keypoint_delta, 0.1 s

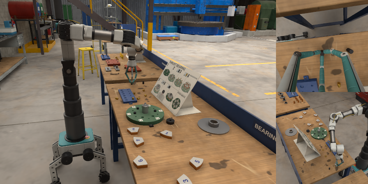R -48 589 1724, 0 100 0, 92 1 -39, 11, tips 0 -11 199, 11 6 200, -10 5 200. Base. Camera 1434, 1 37 93, 100 -1 0

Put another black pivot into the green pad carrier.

R500497500505500498496500501t500515495i478488490m520489491 B500500500
